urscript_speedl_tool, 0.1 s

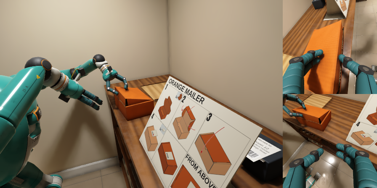R -208 285 656, 44 74 51, 75 0 -66, 32, tips 0 -25 145, 12 24 147, -12 24 147. L -146 363 995, 54 67 -51, -82 29 -49, 43, tips 0 31 145, 12 -25 145, -12 -33 147. Base. Camera 1333, -3 37 93, 100 8 0

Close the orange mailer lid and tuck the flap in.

speedl(in_tool([0.000, 0.000, 0.000, 0.00, 0.00, 0.00]), a=5) # right
rq_move(189) # right
set_thumb([0.000, 0.000, 0.000]) # right
set_index([0.000, 0.000, 0.000]) # right
set_middle([0.000, 0.000, 0.000]) # right
speedl(in_tool([-0.019, 0.024, 0.017, -0.43, -0.14, -0.38]), a=5) # left
rq_move(174) # left
set_thumb([0.000, 0.000, 0.000]) # left
set_index([0.000, -0.005, 0.009]) # left
set_middle([0.000, 0.000, 0.000]) # left
set_base([0.000, 0.000, 0.00])
